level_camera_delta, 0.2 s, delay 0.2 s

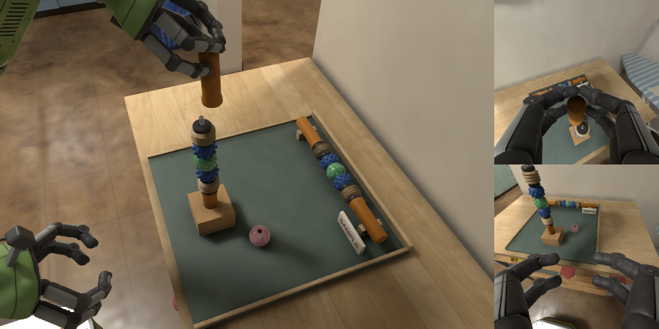R -204 516 247, 68 59 43, 53 0 -85, 44, tips 18 -30 130, 18 30 131, -18 30 130, -18 -30 131. L -47 315 482, 80 60 -6, -8 1 -100, 0, tips 18 10 142, 18 -5 140, -18 -20 146, -18 20 146. Base. Camera 731, 1 76 65, 100 -1 0

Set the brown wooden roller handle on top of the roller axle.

R541541558510481486502t500499500i500501500m500501500r500499500 L502506499t500500499i500501500m500518493r500482493
